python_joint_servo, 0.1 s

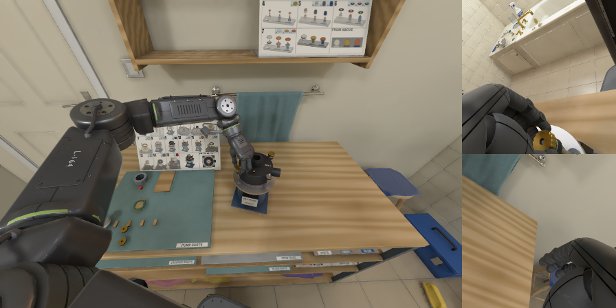R joints 27 106 -3 119 97 -70 29, 419 -385 383, 0 0 -100, 100 0 0, 81, tips 13 -10 103, 18 89 104, 3 90 105, -11 90 102, -24 88 86. L joints 100 38 -103 87 135 -76 -82, 483 109 226, 0 0 -100, 54 84 0, 17, tips 14 -24 104, 20 -53 105, 4 -54 105, -9 -36 47, -18 -35 43. Torso joints 716. Base. Head 18 42. Camera 132 25 613, 71 23 -67, 31 -95 0
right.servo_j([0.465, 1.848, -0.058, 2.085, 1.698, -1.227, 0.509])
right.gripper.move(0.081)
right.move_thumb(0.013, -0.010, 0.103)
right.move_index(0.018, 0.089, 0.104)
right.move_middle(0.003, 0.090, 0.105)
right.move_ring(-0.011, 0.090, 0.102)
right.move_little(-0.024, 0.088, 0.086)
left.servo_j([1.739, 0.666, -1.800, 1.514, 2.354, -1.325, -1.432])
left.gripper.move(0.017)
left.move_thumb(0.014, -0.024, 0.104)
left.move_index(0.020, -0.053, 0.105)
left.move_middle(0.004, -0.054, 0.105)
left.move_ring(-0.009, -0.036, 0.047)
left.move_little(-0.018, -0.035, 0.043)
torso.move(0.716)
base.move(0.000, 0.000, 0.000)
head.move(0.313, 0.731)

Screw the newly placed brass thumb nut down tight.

right.servo_j([0.466, 1.848, -0.060, 2.086, 1.698, -1.227, 0.509])
left.gripper.move(0.025)
left.move_thumb(0.014, -0.020, 0.105)
left.move_index(0.020, -0.058, 0.105)
left.move_middle(0.004, -0.058, 0.105)
